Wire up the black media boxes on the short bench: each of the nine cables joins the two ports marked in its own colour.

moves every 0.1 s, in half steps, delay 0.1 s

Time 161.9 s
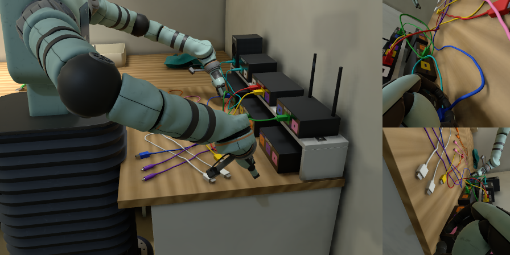C525 R533613431553585507486500599008t515524590i515554591m505536562e460539375 L528626589528596509468500595000t514470590i516457591m506462552e444557618

L504496500t502487494i503511493
Lt502486493i503512492
Li503513492
L508496498
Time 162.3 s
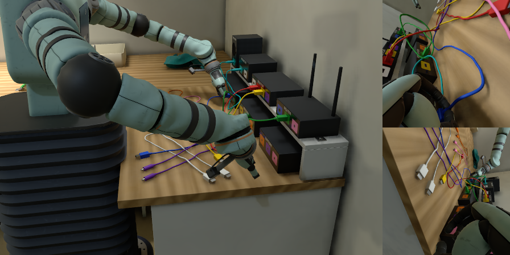C525 R533613431553585508486500599008t515524590i515554591m505536562e460539375 L528626588528595509468500595000t514469590i516457591m506462552e444557618

L512498496
L516498498
L517496504
hold
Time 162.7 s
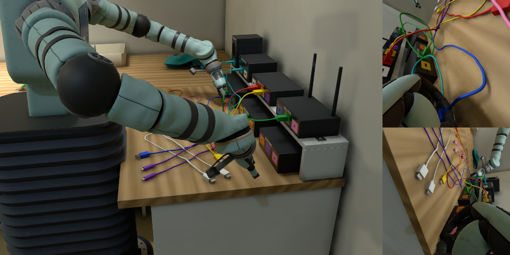C525 R533613431553585508486500599008t515524590i515554591m505536562e460539375 L529626588528596509468500595000t515470590i516458591m506462552e446557617

hold
L509496501
L506496502
hold
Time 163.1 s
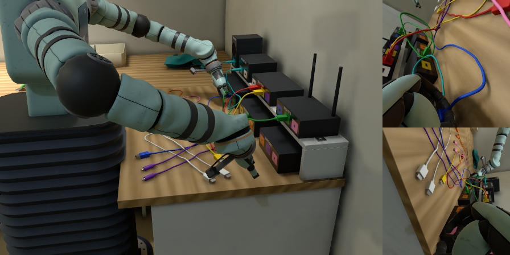C525 R533613431553585508486500599008t515524590i515554591m505536562e460539375 L529626588528595509468500595000t515470590i516458591m506462552e446557617

hold
L507496500
hold
R497494501 Li503511492
R482474498 Lt501490495i501506495m500500502
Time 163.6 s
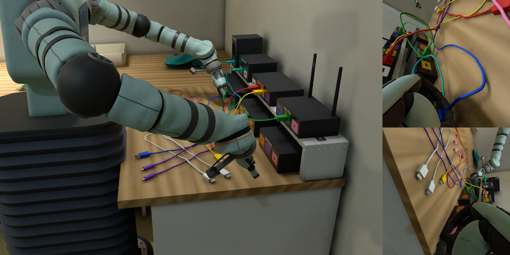C525 R533613431553585507487500599008t515524590i515554591m505536562e460539375 L529626588528595509468500595000t515470590i516458591m506462552e446557617

R467448496 Lt500498499i499496499m500501506
R454428494 Lt500504501i499489501m499501509
R445418493 L501492498t499505501i497489501
R447422494 L481470497t499505501i497488503m500500505
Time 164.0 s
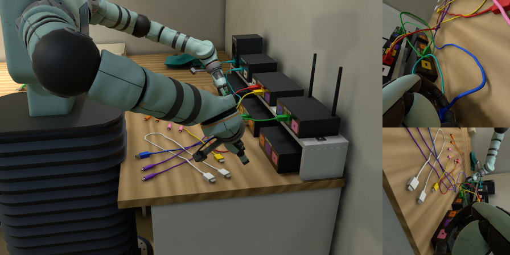C525 R525601430553585507487500599008t515524590i515554591m505536562e454530372 L530626588528595509468500595001t515472590i516453589m505463559e446557617

R457436496 L453452499501498498500t499504500i497491502m500500502e463452543
R472462499 L423454517506488490500t500501500i500498500
R487484501500498500500 L408462536510476478500i500502500
L425470547511470472500
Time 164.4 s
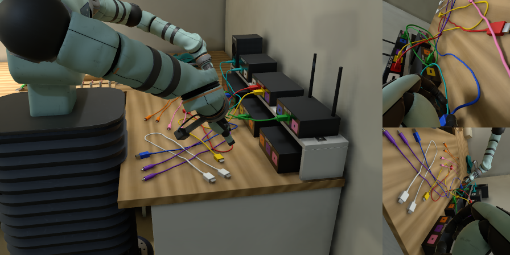C525 R518590429553585507487500599008t515524590i515554591m505536562e446517370 L518617590533593515461499592010t514476590i514444592m505463562e437548626

L454478549513470473500t500499500e423480527
R501500498 L479486532507480481500
L493494515
hold
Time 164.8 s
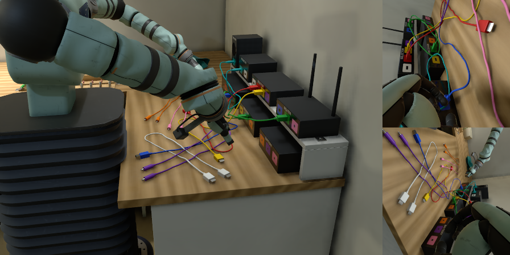C525 R518590429553585507486500599008t515524590i515554591m505536562e446517370 L510613599544585528446500584008t514475590i515446592m505463562e420542632

hold
hold
hold
R496496500 L496496500
R496496500
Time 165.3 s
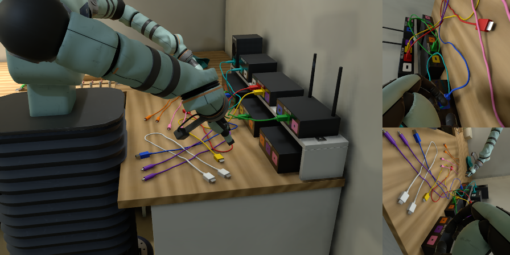C525 R518590429553585507486500599008t515524590i515554591m505536562e446517370 L510613599544585528446500584008t514475590i515446592m505463562e420542632

hold
R498496499
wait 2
R497498501
R493502507501498503500
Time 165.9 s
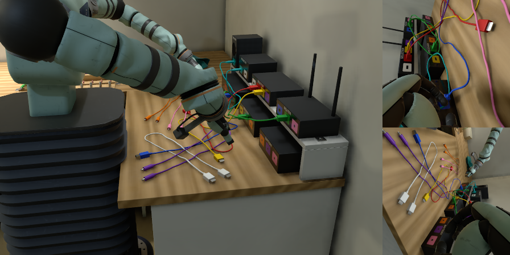C525 R518590429553585507486500599008t515524590i515554591m505536562e446516370 L510613599544585528446500584008t514475590i515446592m505463562e419542632

R487508520502496508500
R479516536503492514500
R472524551503488518500
R466530561500486522500e534550506
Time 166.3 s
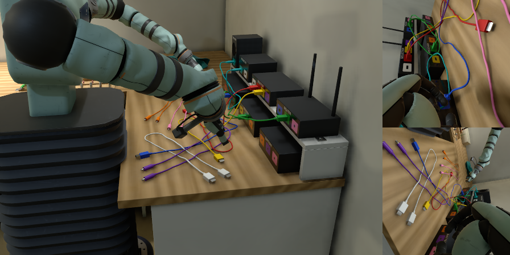C525 R514594435545588511482497598008t515524590i515554591m505536562e448519370 L510613599544585528446500584008t514475590i515446592m505463562e419542632

R460536567497486527500e535566508
R456538569493490526500e536576514
R460538569488494523500e537580519
R468538568484502521500e538592529 L496498500
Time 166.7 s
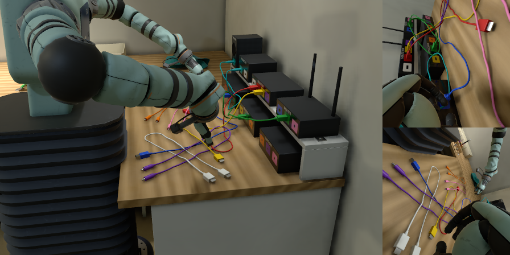C525 R505602449527596510473497596008t515524590i515554591m505536562e455532372 L510613599544585528446500584008t514475590i515446592m505463562e419542632

R477536566480512516500e534596536
R488532563477522509500e530602546
R500526559477534502500e524604556
R511518557481546497500e515600562
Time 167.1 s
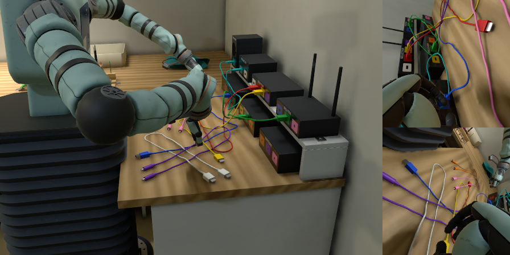C525 R501611463518598493484510598008t515524590i515554591m505536562e463553380 L509614599544585528445500584008t514475590i515446592m505463562e419542632

R519506555485558490500e509596568
R525496550491566485500e501590572
R530484543500572481500e496582573
R531474537507576478500e491572573
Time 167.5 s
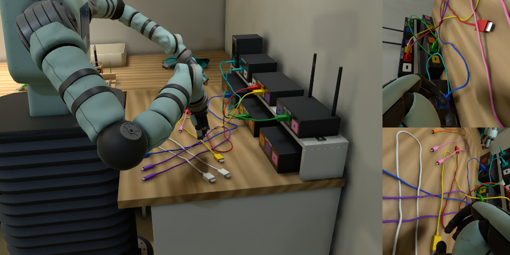C525 R506612475517595476529519594008t515524590i515554591m505536562e465574395 L509613599544585528446500584008t514475590i515446592m505463562e419542632

R529468528513576480500e488562571
R526462519517570480500e486552567
R521464509517564480500
R515468503516554482500
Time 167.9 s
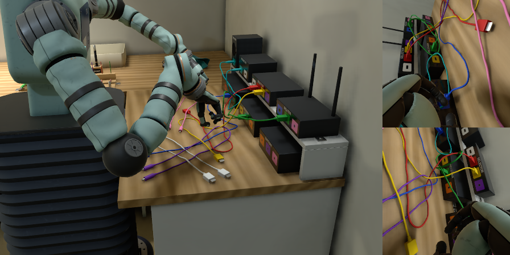C525 R512605480517596476576502565008t515524590i515554591m505536562e462588410 L509614599544585528446500584008t514475590i515446592m505463562e419542632

R512472500514540485500
R506482499510526492500
R501490498505514496500
hold
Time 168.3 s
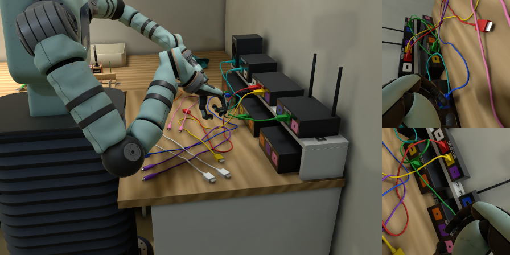C525 R514600481519596481591491541008t515524590i515554591m505536562e459594419 L509614599544585528446500584008t514475590i515446592m505463562e419542632

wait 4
R499498497
hold
hold
R499528497
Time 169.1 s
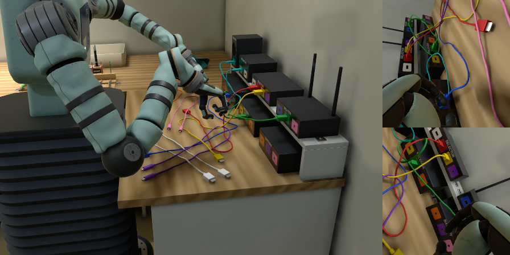C525 R515600481519596480591490540008t515524590i515554591m505536562e459594419 L509614599544585528446500584008t514475590i515446592m505463562e419542632

R499562497e489494469
R498578496e487494468
R498578496e485498476
R498564499e487500487
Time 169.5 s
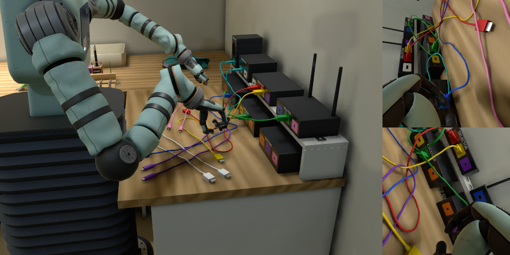C525 R515614481519596480591490540008t515524590i515554591m505536562e457594415 L509614599544585528446500584008t514475590i515446592m505463562e419542632

R498546499e493500493
R497522498e496500495
R497504498
hold
